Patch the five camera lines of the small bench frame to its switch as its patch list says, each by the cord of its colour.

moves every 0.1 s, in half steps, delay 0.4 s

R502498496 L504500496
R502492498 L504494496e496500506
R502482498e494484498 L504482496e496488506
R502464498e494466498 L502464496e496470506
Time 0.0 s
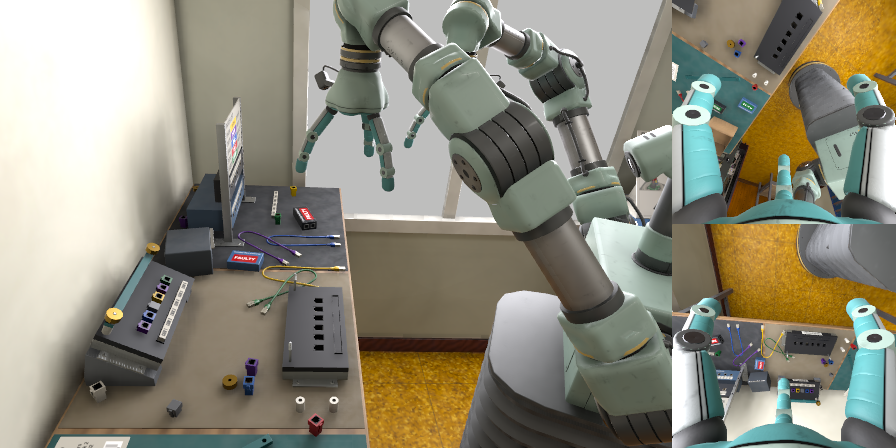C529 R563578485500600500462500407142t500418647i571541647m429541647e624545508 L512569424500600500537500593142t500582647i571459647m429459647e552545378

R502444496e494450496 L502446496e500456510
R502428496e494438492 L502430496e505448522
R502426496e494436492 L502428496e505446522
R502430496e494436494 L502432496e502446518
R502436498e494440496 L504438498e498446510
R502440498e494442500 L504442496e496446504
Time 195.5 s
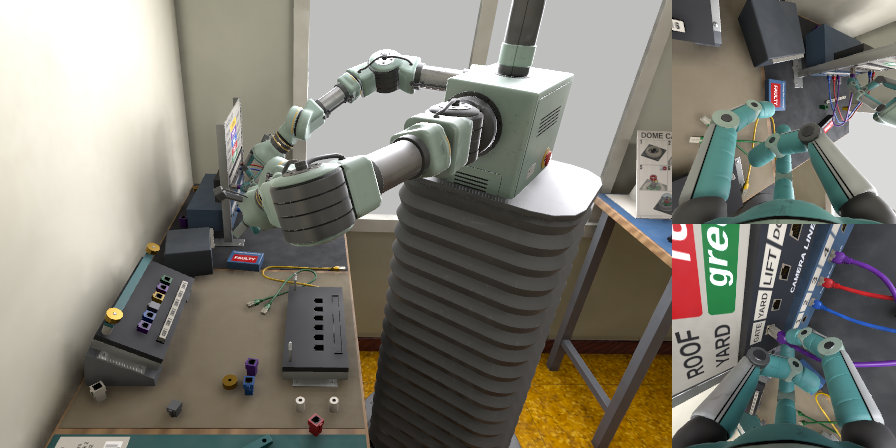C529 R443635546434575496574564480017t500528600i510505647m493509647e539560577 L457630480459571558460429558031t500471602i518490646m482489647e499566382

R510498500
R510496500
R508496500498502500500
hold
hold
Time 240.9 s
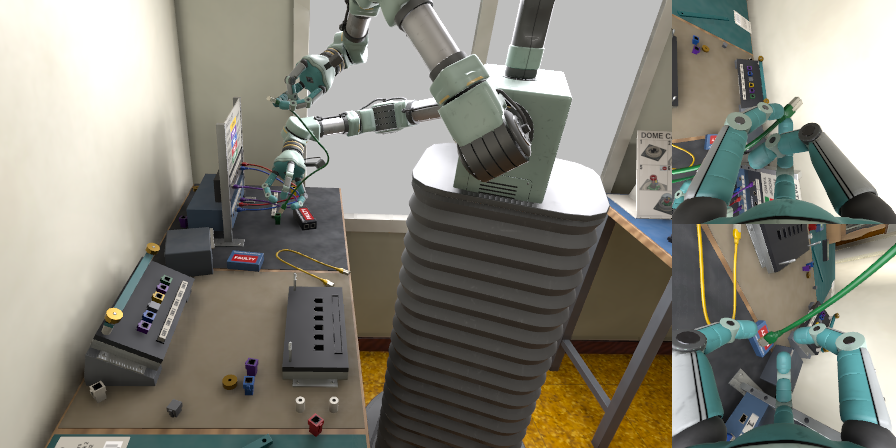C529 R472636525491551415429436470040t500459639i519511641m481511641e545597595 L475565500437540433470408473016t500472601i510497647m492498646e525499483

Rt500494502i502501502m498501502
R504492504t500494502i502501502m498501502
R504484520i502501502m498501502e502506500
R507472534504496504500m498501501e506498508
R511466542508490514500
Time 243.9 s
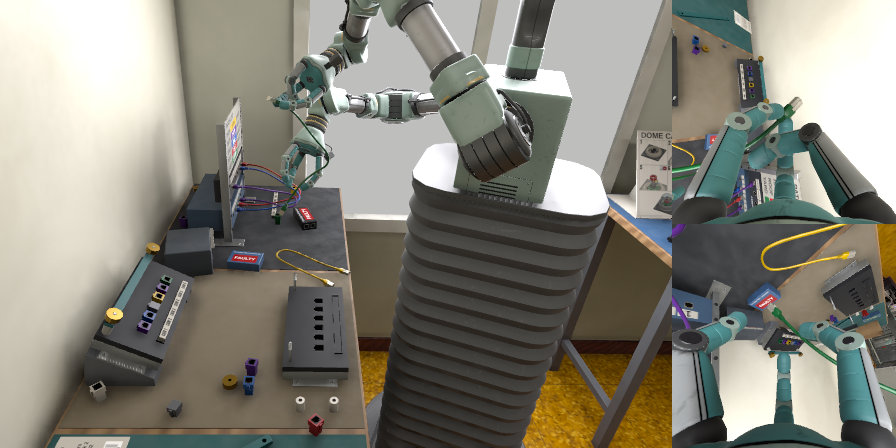C529 R480625530470578445533454418057t500446647i525514647m475514646e552592605 L475565500437540433470408473016t500472601i510497647m492498646e525500483

Rt500504502
Rt500509501
Rt500515497
Rt500515497
Rt500514496
Rt500514495
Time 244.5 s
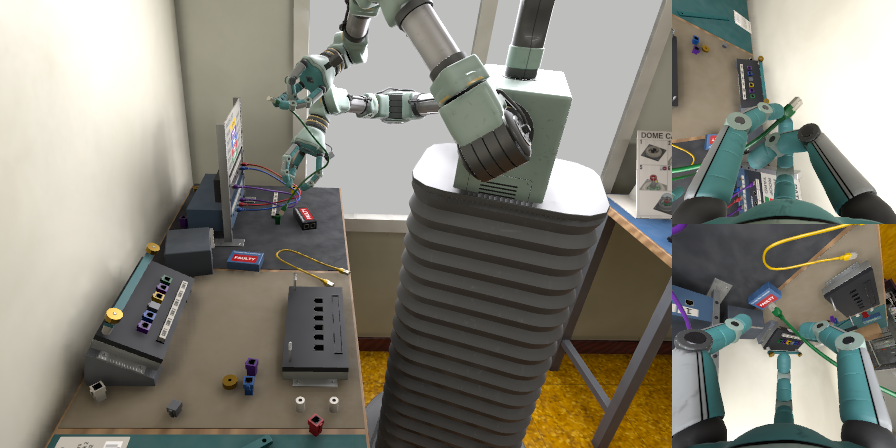C529 R480625530469578445534455417053t500452647i525514647m475514646e552591605 L475565500437540433470408473016t500472600i510497647m492498646e525500483

Rt500513495
Rt500512494
Rt500510495
Rt500509496
Rt500507498
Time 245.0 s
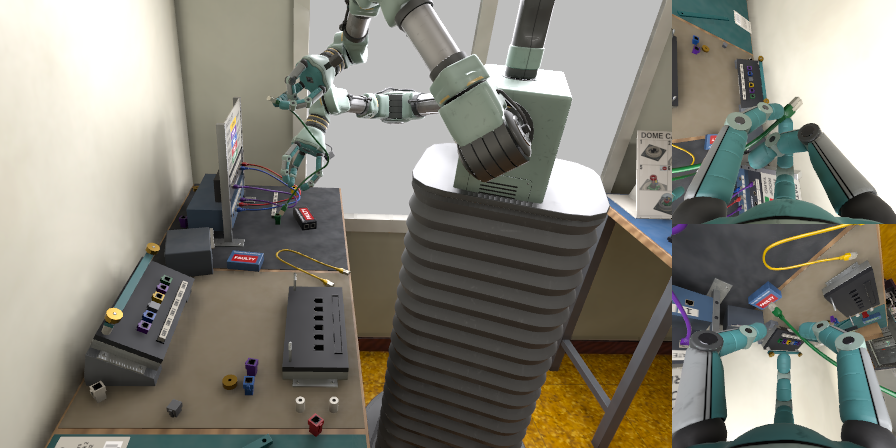C529 R480625530469578445534455417040t500472643i525514647m475514646e552591605 L475565500437540433470408473016t500472601i510497647m492498646e525500483

Rt500507498
Rt500507498
R500500496t500516492
R498512494498504500500t500516491
R494526490496510500500t500515490
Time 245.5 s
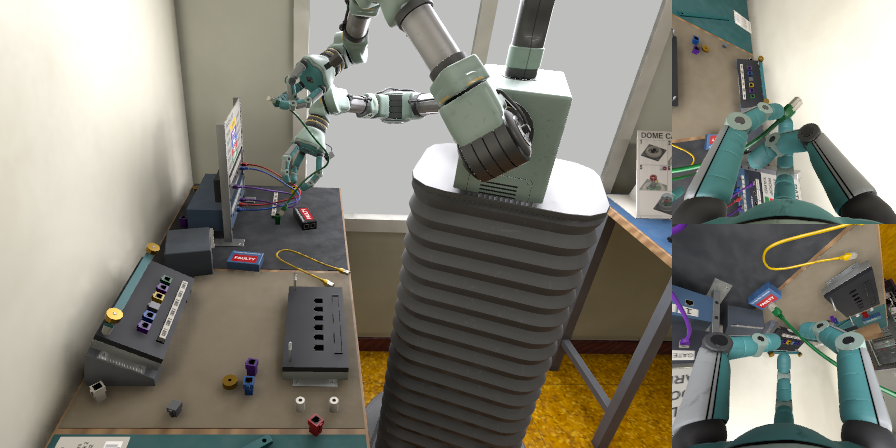C529 R480625530469578445534455417029t500488636i525514647m475514646e552591605 L475565500437540433470408473016t500472600i510497647m492498646e525500483

R490544486494516500500t500514490
R486554482492520500500t500513490
R483556478494518500500t500513484
R483548476496514502500t500511485
R483538476
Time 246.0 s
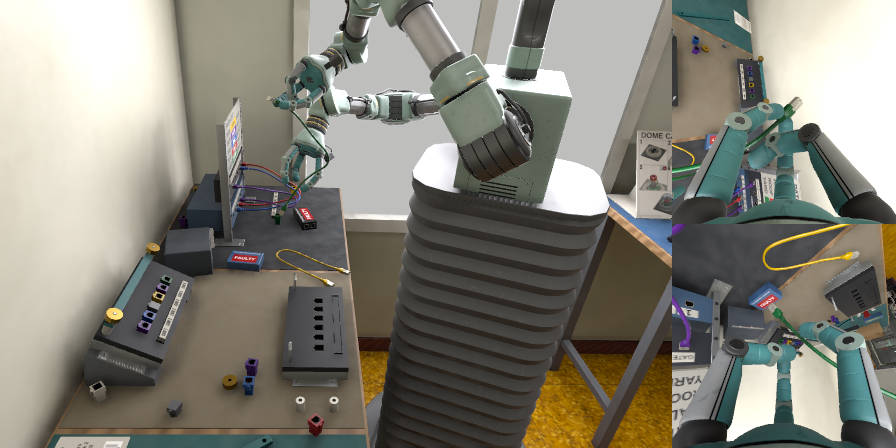C529 R479626530469577445533455417027t500508626i525514647m475514646e552593605 L475565500437540433470408473016t500472601i510497647m492498646e525500483

R487530478t500503493
R492518484
Rt500500496
R500502494500500500500t500500496
Rt500500496
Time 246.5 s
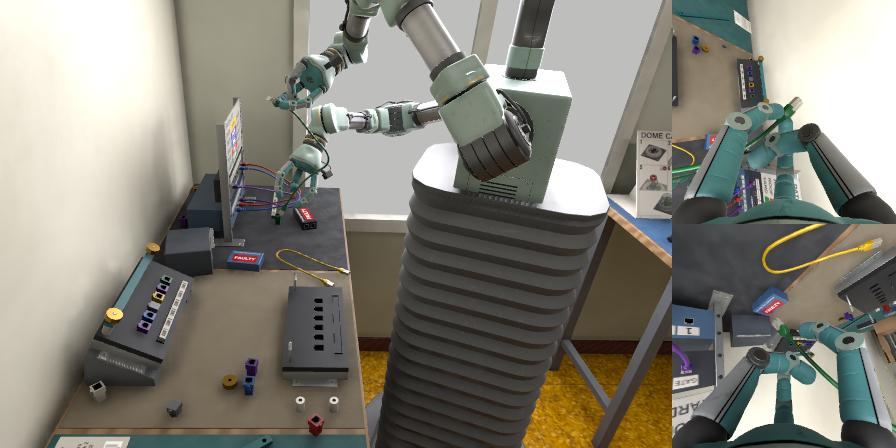C529 R476636526463575446524452416039t500527607i525514647m475514646e553601601 L475565500437540433470408473016t500472600i510497647m492498646e525500483

Rt500500498
hold
hold
R504494500496498502500t500500501
R506494502494498502500
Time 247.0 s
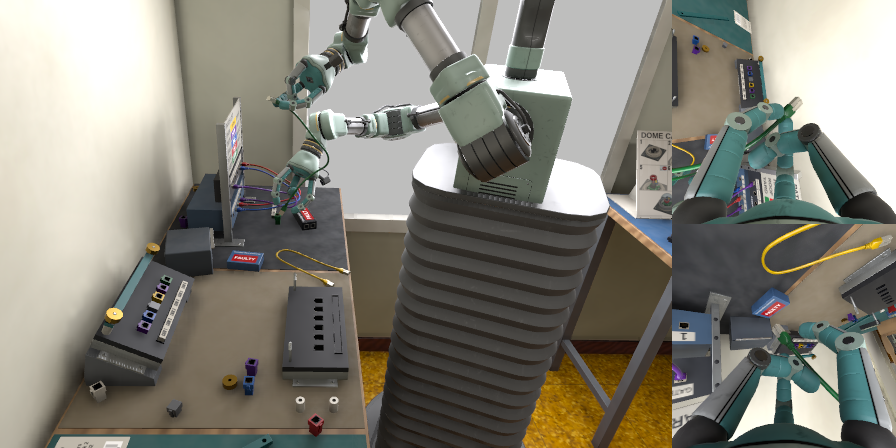C529 R475639525462575446524451416040t500528599i525514647m475514646e552603599 L475565500437540433470408473016t500472601i510497647m492498646e525500483

R506494504t500500502
hold
Rt500501502
hold
hold
Ri493496501m507496501
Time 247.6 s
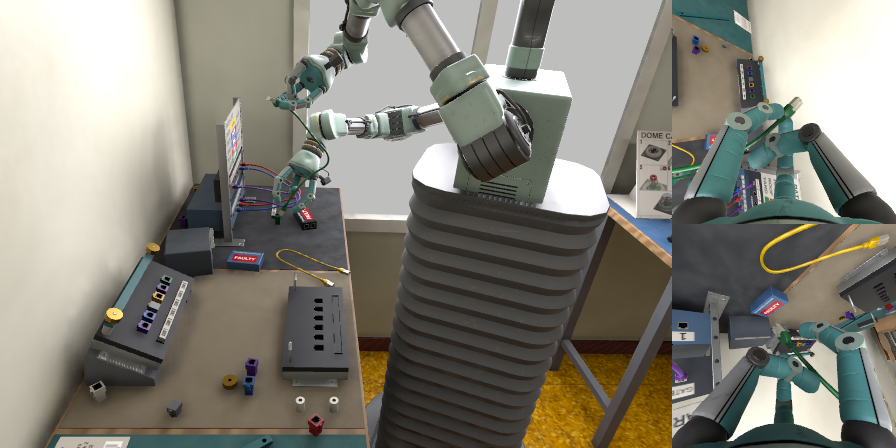C529 R475638525462573444525450417040t500528601i525514647m475514646e553603600 L475565500437540433470408473016t500472600i510497647m492498646e525500483

hold
Ri492496500m507496501
Ri490495499m509495500
Ri490494498m510495499
Ri490494497m511494497
Ri491495497m510494496
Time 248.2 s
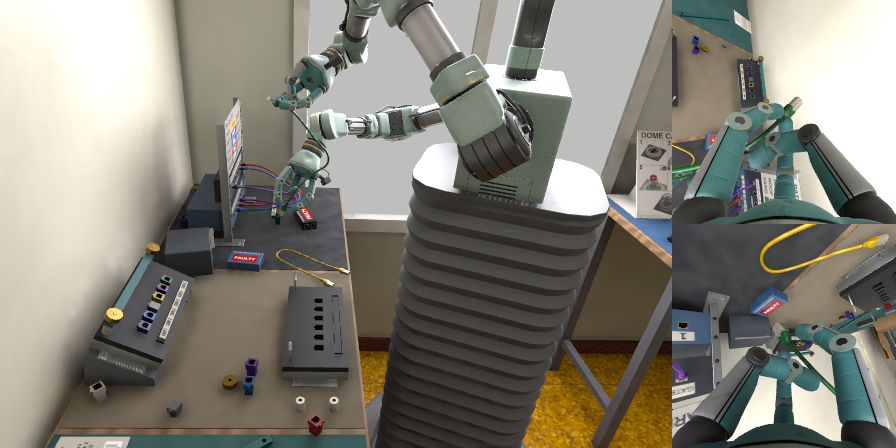C529 R475638525462573443525449418033t500529602i519511648m480511648e554603600 L475565500437540433470408473016t500472601i510497647m492498646e525500483

Ri491495497m510494496
Ri488495495m513494494
Ri486496493m514496493
Rt500499499i482498491m517497491
Rt500499497i481500490m519499490
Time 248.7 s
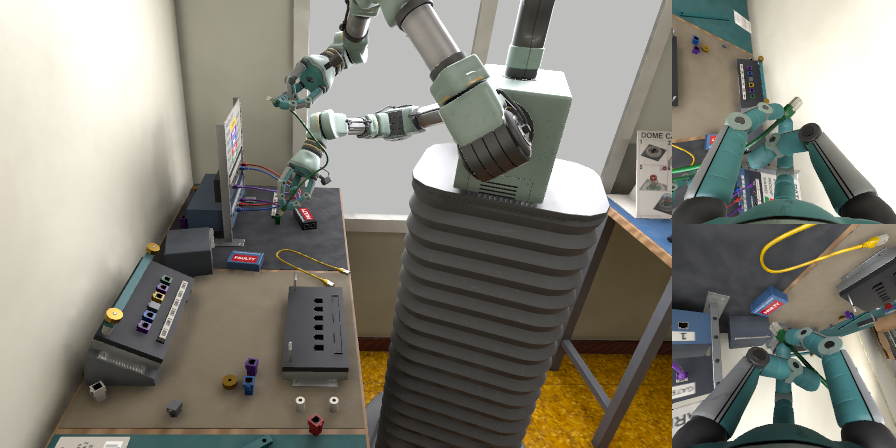C529 R475638525462573443525449418017t500529602i509504646m490504646e554603600 L475565500437540433470408473016t500472600i510497647m492498646e525500483

Rt500499498i480502490m520501490
hold
R500496500 L502500498
R498494510504496504500 L498508502502504498500e476516499
R497492526508492510500 L494522510504508496500e458528491
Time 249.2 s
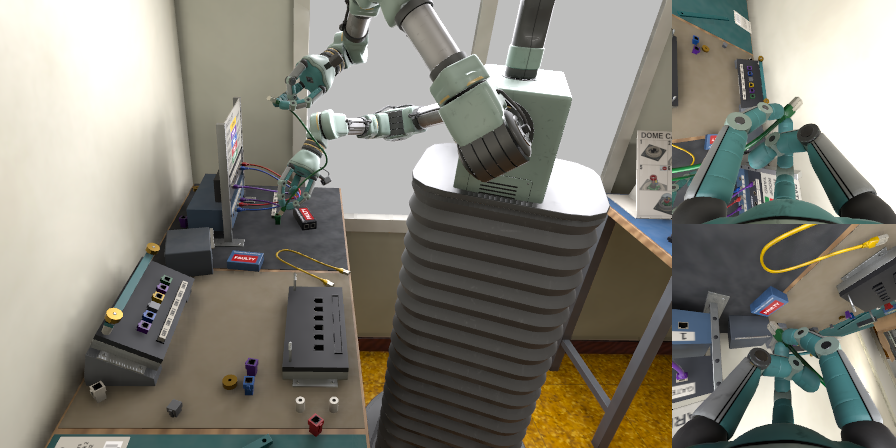C529 R475638525462573443525449418014t500528600i508502646m491502646e554603600 L475565500437540433470408473016t500472601i510497647m492498646e525500483

R491488548516484516500 L488540520506516494500e442540487
R488484568523480521500 L483560528510522490500
R484482582529476525500 L475578539512530488500
R484480590531474529500 L471592547514534484500
R486480592533474529500 L469602553516538482500
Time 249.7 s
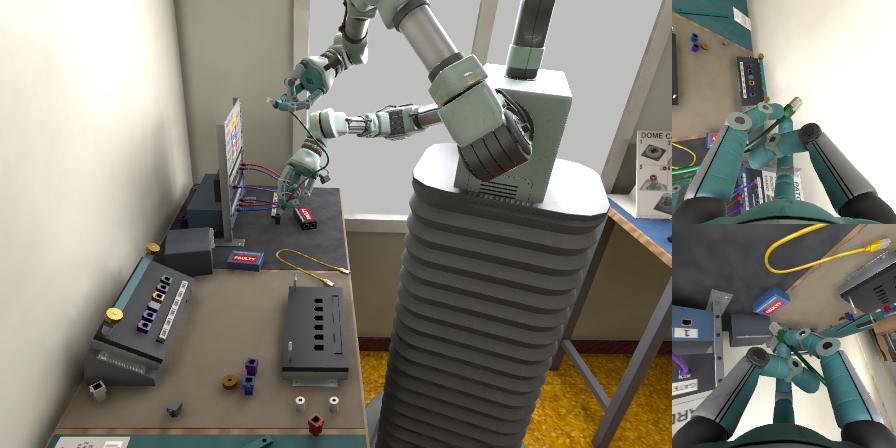C529 R475638528461573444528452417015t500528600i508504647m491505647e554603601 L474567501436541435469409473016t500472600i510497647m492498646e523501483

R486480594533472531500 L467606555516540480500
R484480594533472531500 L467608555514540480500e409614470
R484480594533472531500 L465608555511540478500
R484480590533472531500 L465608555511540478500
R484480588533474529500 L463608555509542478500
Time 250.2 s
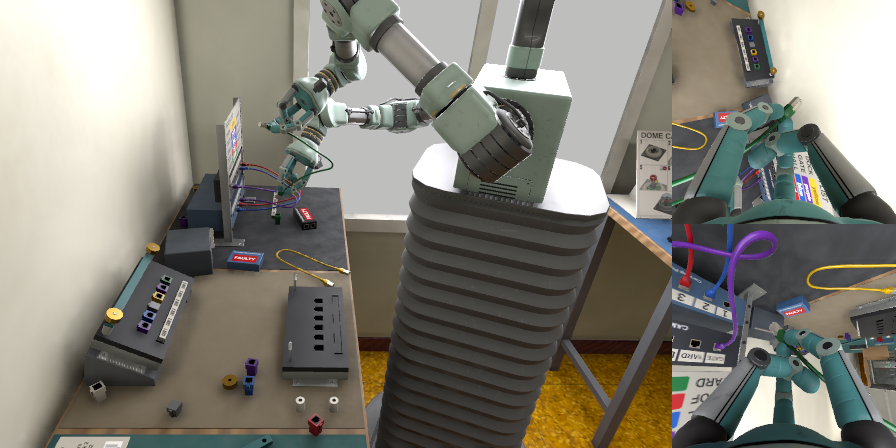C529 R472635544457576451548474416015t500528600i508504647m491505647e557599606 L469583510429552452455415474016t500472601i510497647m492498646e510511480

R484480578535472529500 L463608555509542478500
R486480568535472527500 L465608553507542478500
R485478548537472525500 L465606551505538478500
R487478530537472523500 L467604545506534480500
R486480514537472521500 L471600533504526486500
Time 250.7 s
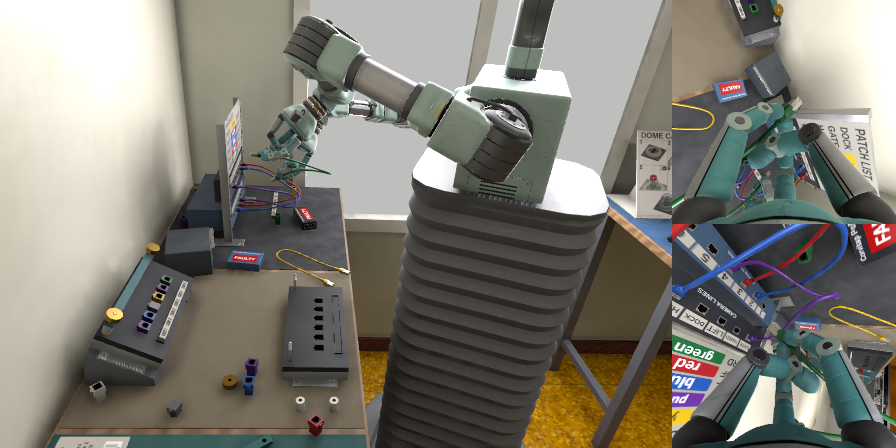C529 R468632562450576459566503425015t500528600i508504647m491505647e563596611 L461605523429565475437424483016t500472600i510497647m492498646e494533475

R488480508537470521500 L472596519504518490500
R488480504537470523500 L478592509
R488480504537470525500 L480586502
R488480502535470527500 L482582498
R488480502533470527500 L480578496
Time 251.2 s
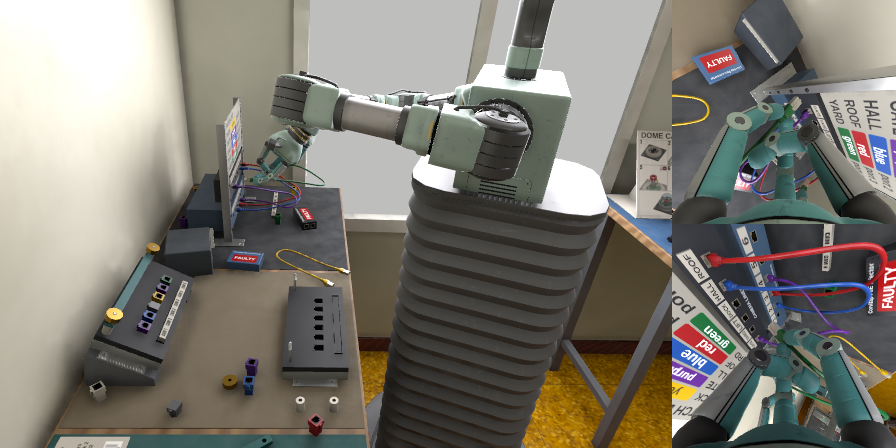C529 R464628571444576467576530442015t500528600i508504647m491505647e564594613 L455626532434575493425434496016t500472601i510497647m492498646e487557470

R488480504533470529500 L480576496
R486480504531470529500 L478570501
R488480504531472531500 L482560512
R488482504529472533500 L485546528
R488482506527472533500 L491530544
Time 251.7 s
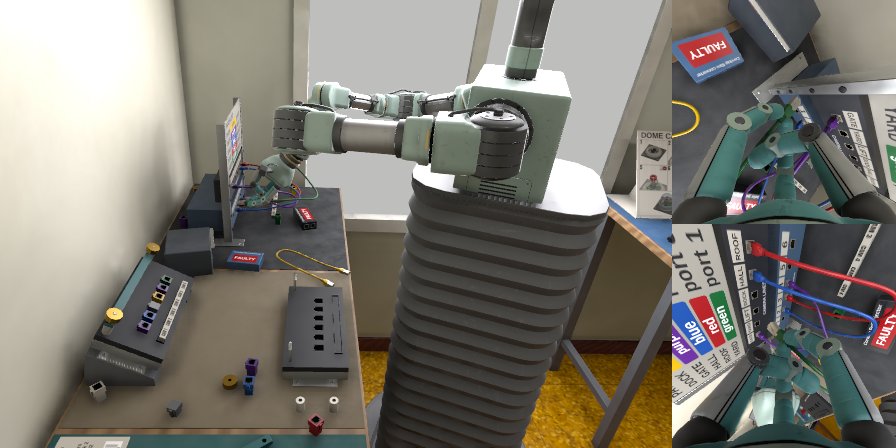C529 R462625573438573473578554468015t500528600i508504647m491505647e564594613 L450643533436576495424435498016t500472600i510497647m492498646e487571470

R488482506527470535500 L495516552
R488482506525470535500 L497514552
R488482504523470535500 L499516548
R490484504519474532500 L499522532
R492486502515480526500 L500526518
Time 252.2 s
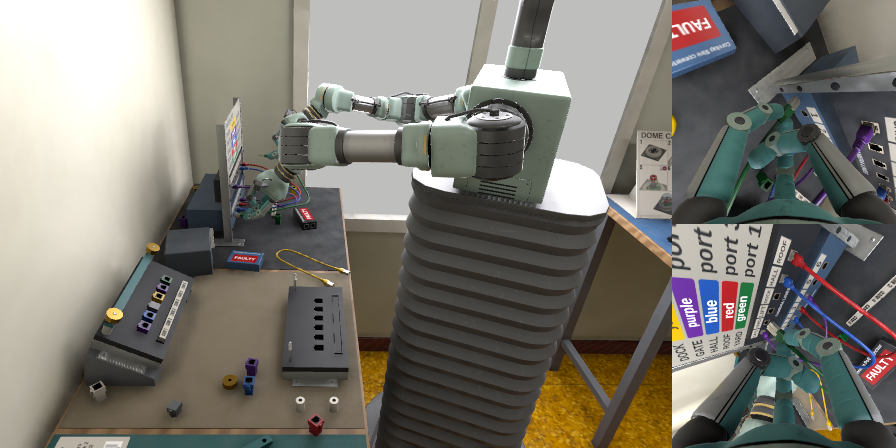C529 R458622574428564473568573494015t500528600i508504647m491505647e566596614 L447653538436576495424435498016t500472601i510497647m492498646e490580475

R496490502510488518500 L502520506
hold
R500496498
hold
hold
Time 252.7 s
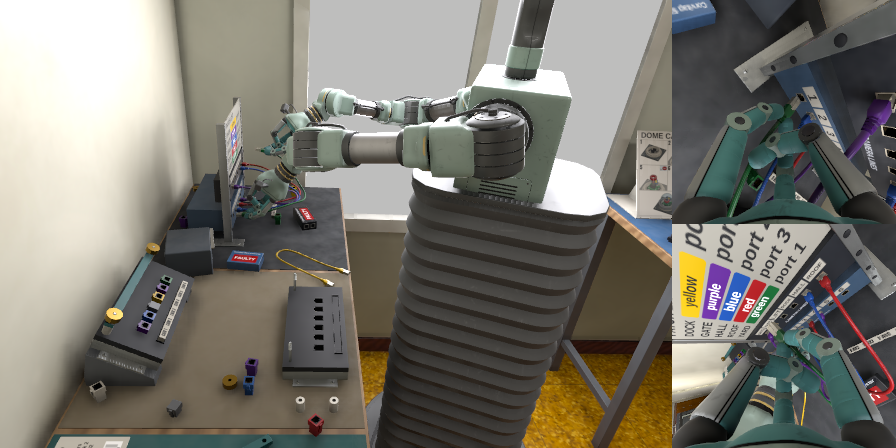C529 R456619576421552468550585515015t500528600i508504647m491505647e569599614 L446657546436576495424435497016t500472601i510497647m492498646e496585484

R502496496 L502496496
hold
hold
R502496496
hold
R502496494
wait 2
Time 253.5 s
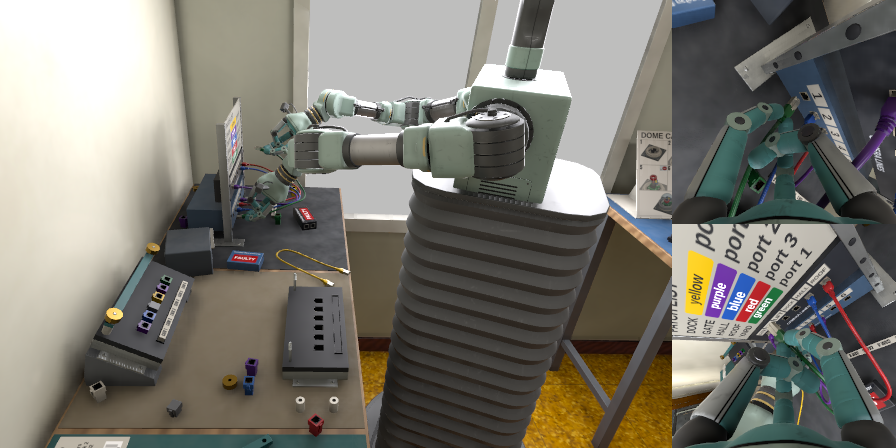C529 R456619576420551467547586517015t500528600i508504647m491505647e570600614 L446659546435576496424435498016t500472600i510497647m492498646e496586484

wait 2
L502498498496502506500
L502498498494502512500
L502500500492504520500
L502500500493504522500
L498498500492504520500
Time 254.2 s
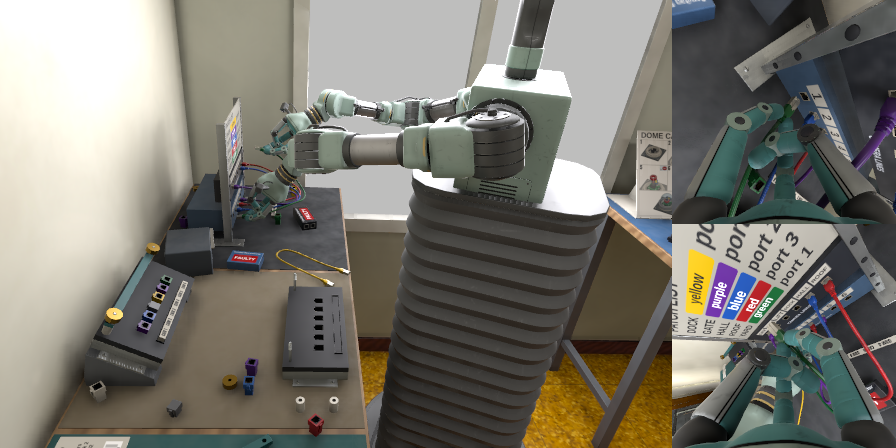C529 R456619575420551467547586518015t500528600i508504647m491505647e570600614 L446659546435576496424435498016t500472600i510497647m492498646e496586484

L496498498494502516500
hold
hold
hold
hold
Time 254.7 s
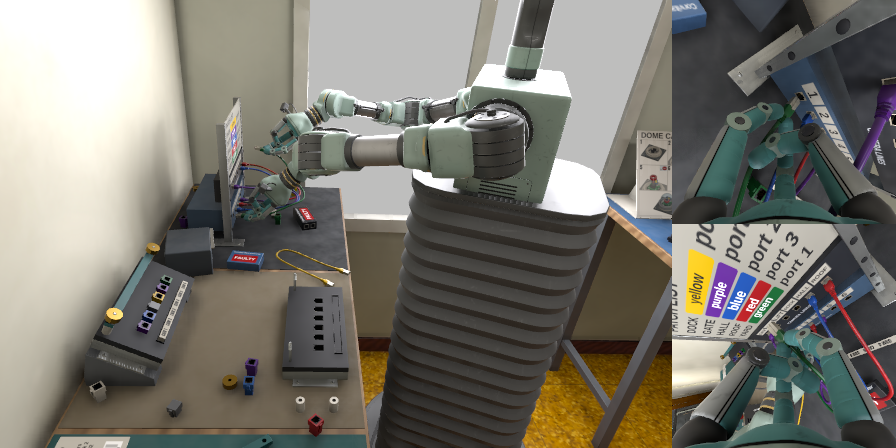C529 R456619575420551467547586518015t500528600i508504647m491505647e570600614 L445659546427568494432427502016t500472600i510497647m492498646e498588486

hold
L498498496500502502500
L494498496
L490498494
L490496494
L492496494
hold
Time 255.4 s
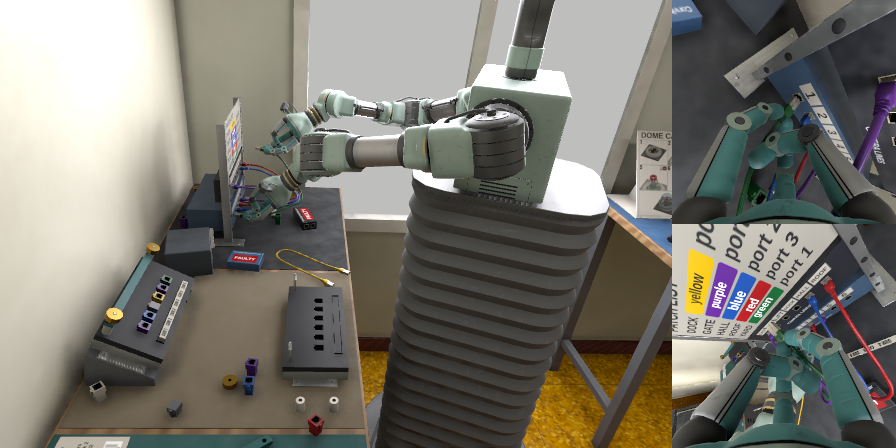C529 R456619575420551467547586518015t500528600i508504647m491505647e570600614 L445659546425565494434425503016t500472601i510497647m492498646e499589487

hold
hold
L500496496
L504496496
L506496496
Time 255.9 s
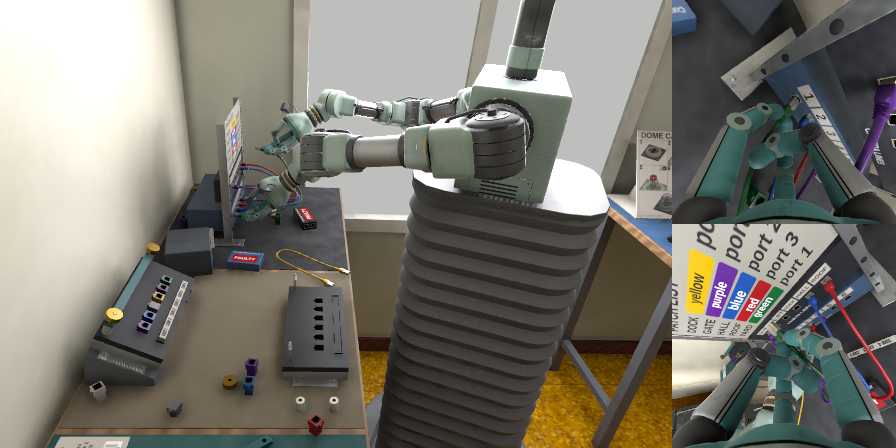C529 R456618576420551467547586518015t500528600i508504647m491505647e570600614 L444659546424565495435424504016t500472601i510496647m491497647e499589487

hold
hold
R504496498
hold
hold
hold
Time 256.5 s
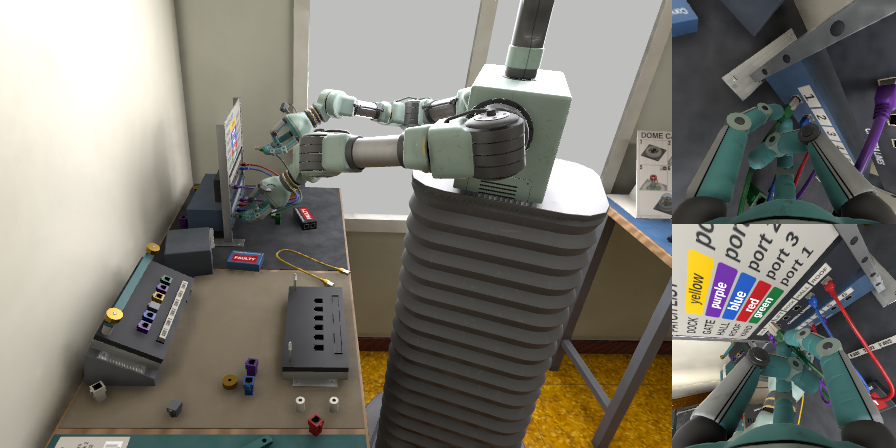C529 R455619575420551467547586518015t500528600i508504647m491505647e570600614 L444659546424565494435424504016t500472600i510496647m491497647e499589487

hold
L504496498
L504496500
hold
hold
hold
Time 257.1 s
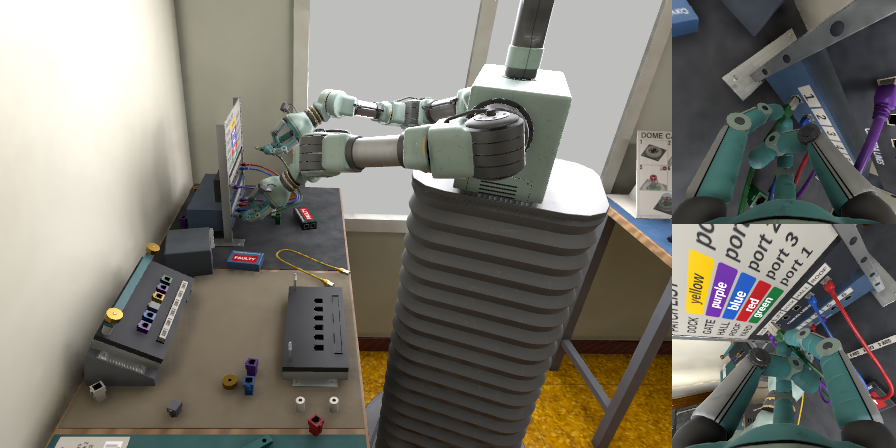C529 R456619576420551467547586518015t500528600i508504647m491505647e570600614 L444659546424565494435424504016t500472601i510496647m491497646e499589487

hold
L504496496496500502500
L502496496494502502500
L498496496
L496496496
L496496496
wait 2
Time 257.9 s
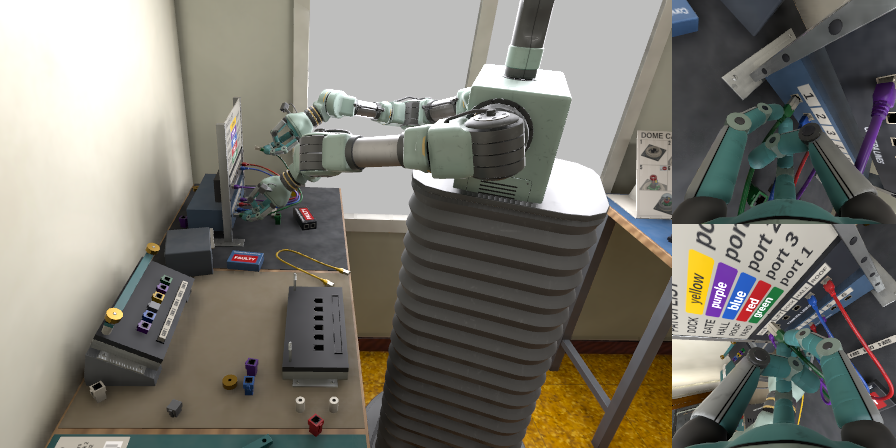C529 R456619576420551467547586518015t500528600i508504647m491505647e570600614 L444659546424565494435424505016t500472601i510496647m491498646e499589487

hold
L504496496
L508496496
hold
L508496496
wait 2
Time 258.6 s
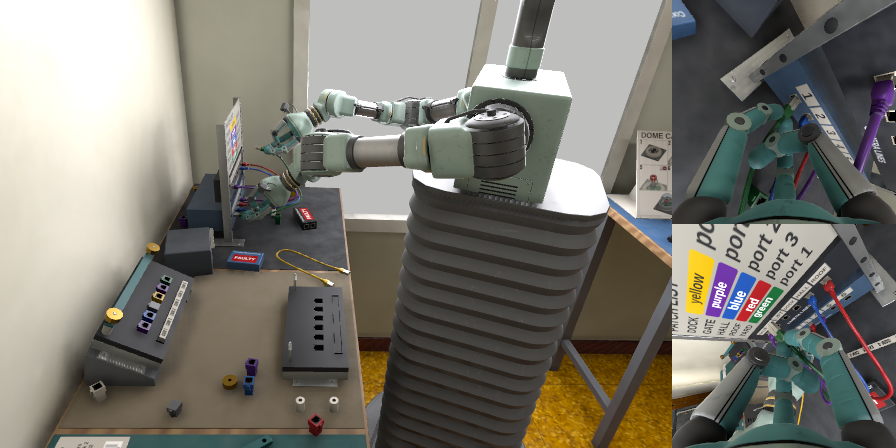C529 R456619576420551467547586518015t500528600i508504647m491505647e570600614 L444659546424564494435424506016t500472600i510496647m491497646e499589487

hold
hold
L500496496
L496498496
L494496496
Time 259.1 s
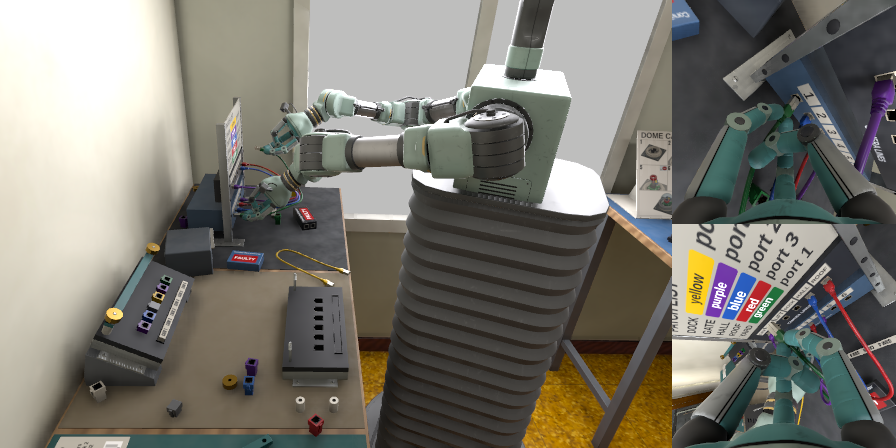C529 R456619576420551467547586518015t500528600i508504647m491505647e570600614 L445659546424564494435424506016t500472601i510496647m491498646e499589487

L492496496
hold
hold
L496498494500500500500
hold
hold
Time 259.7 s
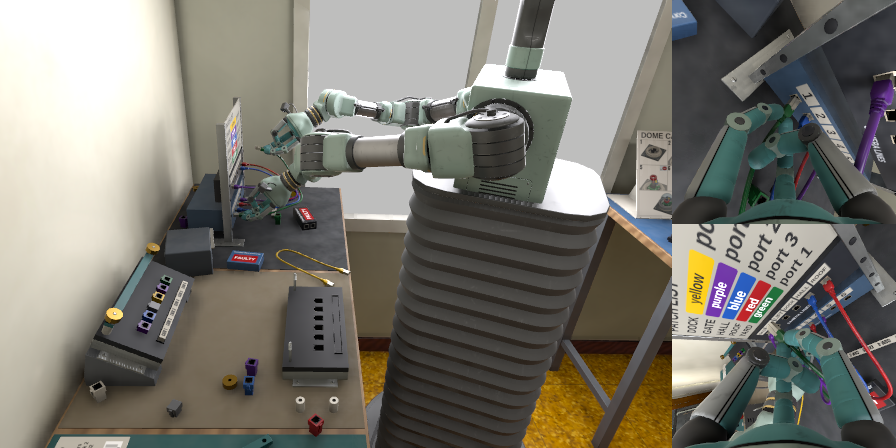C529 R456619576420551467547586517015t500528600i508504647m491505647e570600614 L444658546423564494436424507016t500472600i510496647m491497646e499589487

hold
hold
L502496496
L508496496
hold
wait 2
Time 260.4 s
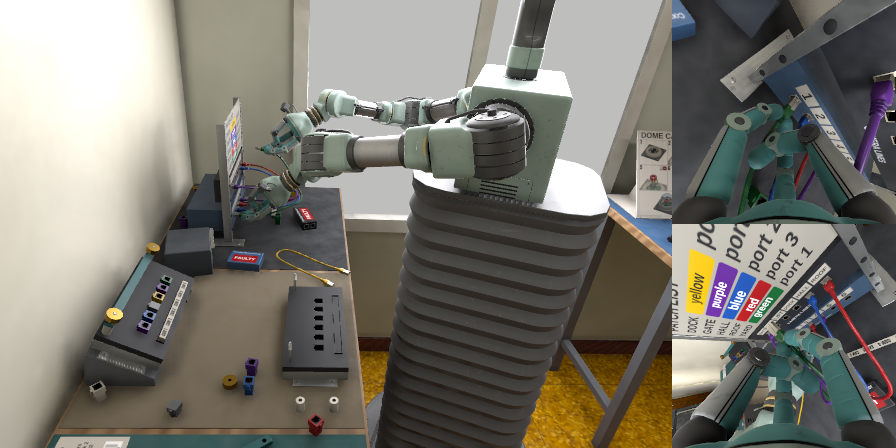C529 R456618576420551467547586518015t500528600i508504647m491505647e570600614 L444659546423564494436424507016t500472600i510496647m492497646e499589487

hold
hold
hold
hold
hold
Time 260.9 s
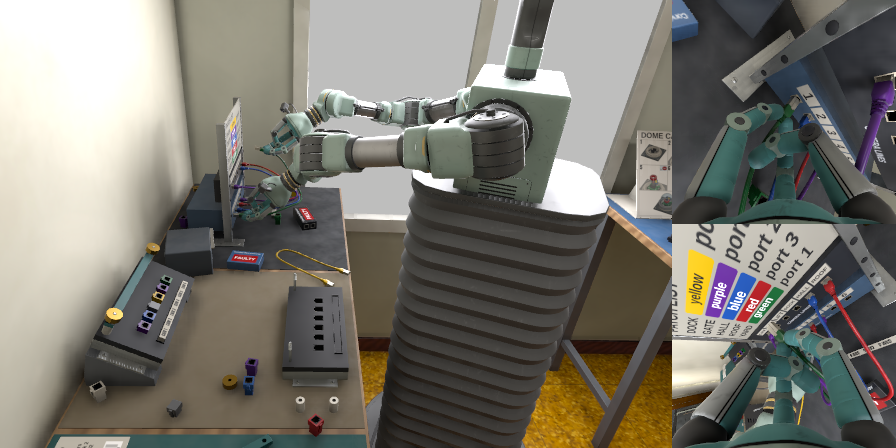C529 R456619576420551467547586518015t500528600i508504647m491505647e570600614 L444659546423564494436424506016t500472601i510496647m492498646e499589487

L500496496498500500500
L498498496
L496498496
L494498496
hold
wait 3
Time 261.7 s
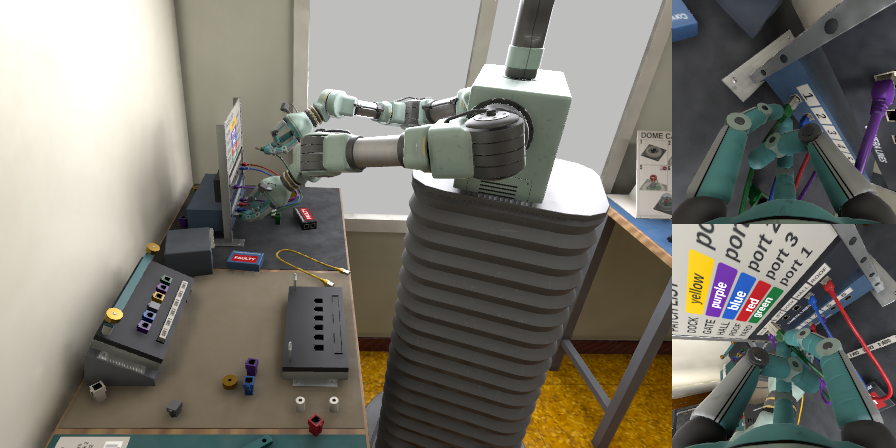C529 R456619576420551467547586518015t500528600i508504647m491505647e570600614 L444659546424564493435424507016t500472600i510496647m491497646e499589487

hold
L504496496
L508496496
hold
hold
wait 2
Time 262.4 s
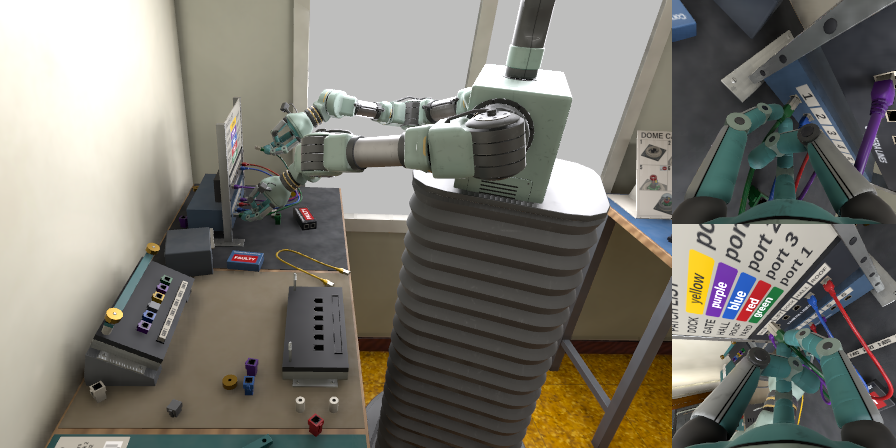C529 R456619576420551467547586518015t500528600i508504647m491505647e570600614 L444659546423564493436424507016t500472600i510496647m492497646e499589487

hold
hold
L502496496
L498496496
L496496496
L494496496
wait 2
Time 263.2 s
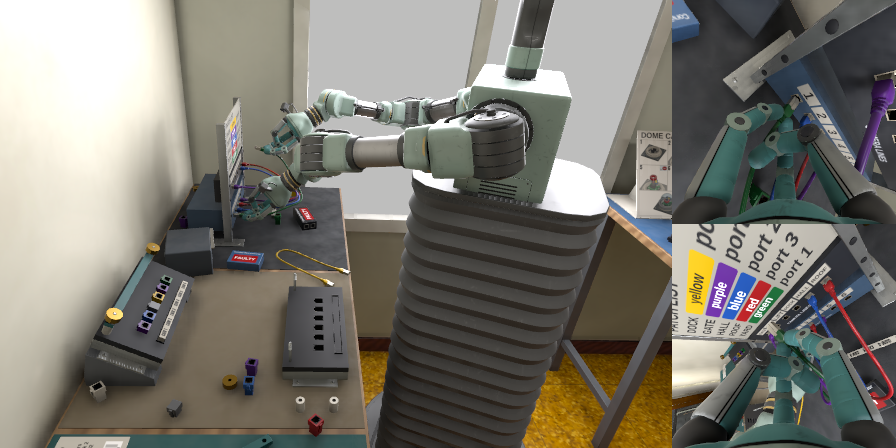C529 R456619576420551467547586518015t500528600i508504647m491505647e570600614 L444659546424564493435424507016t500472601i510496647m492498646e499589487

hold
L504498496
L508498496
hold
L508498496
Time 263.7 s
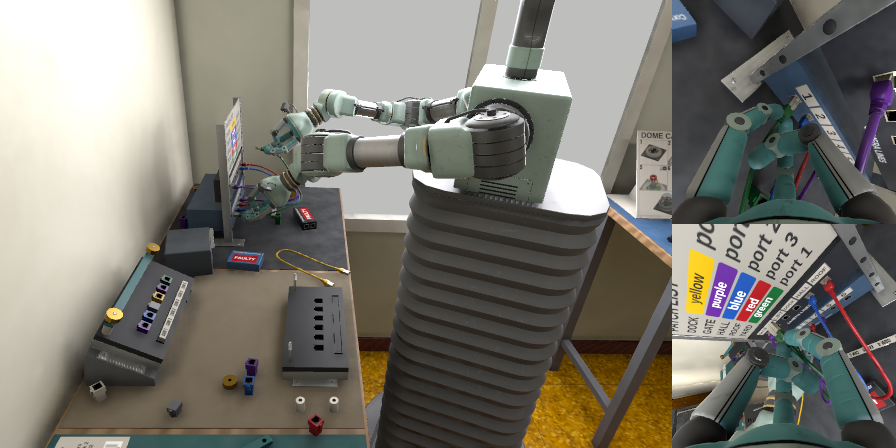C529 R456618576420551467547586517015t500528600i508504647m491505647e570600614 L444659546423564493436424507016t500472600i510496647m492497646e499589487

hold
L506496498
hold
hold
L500496498
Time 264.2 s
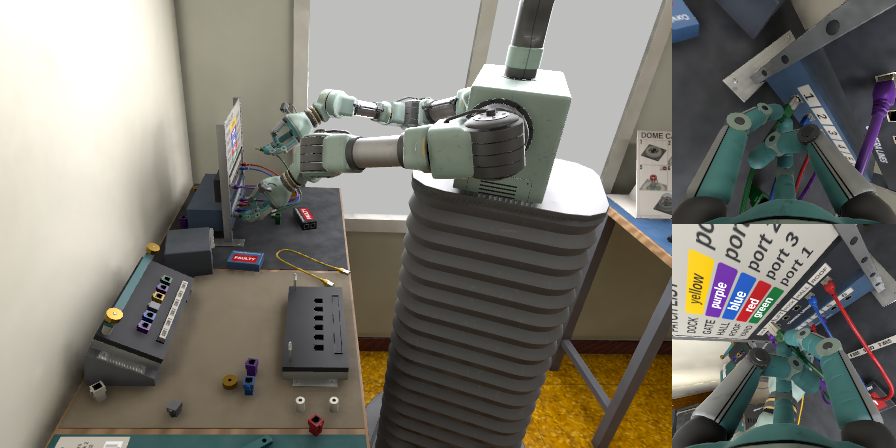C529 R456619575420551467547586518015t500528600i508504647m491505647e570600614 L444659546424564493436424507016t500472601i510496647m492498646e499589487

L496496498
L494496498
L492496496
hold
hold
hold
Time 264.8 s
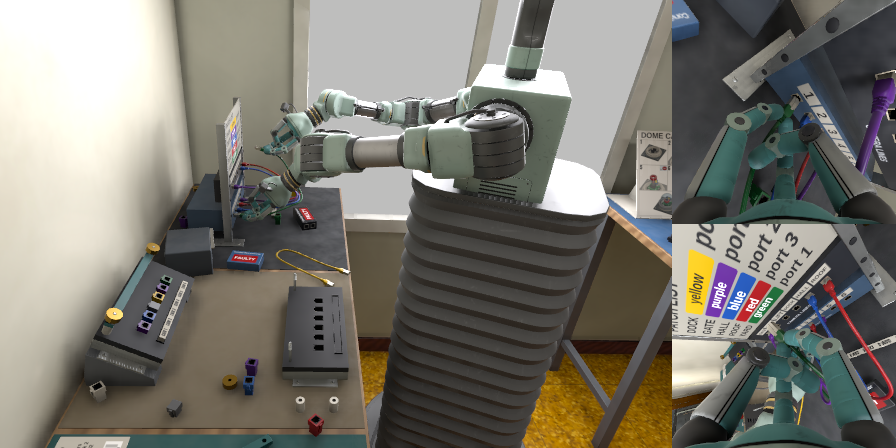C529 R456619576420551467547586518015t500528600i508504647m491505647e570600614 L444659546424564493435424507016t500472600i510496647m492497646e499589487

L502496494e504496508
L508496494
L508496496
hold
hold
hold
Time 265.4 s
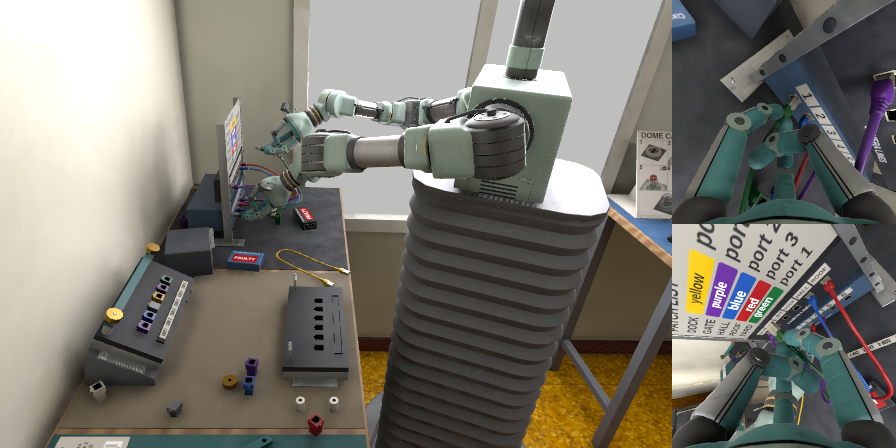C529 R456618576420551467547586518015t500528600i508504647m491505647e570600614 L444659546423564493436424507016t500472600i510496647m492497646e499589487

hold
L500496496
L496496496500500502500
L494496496
hold
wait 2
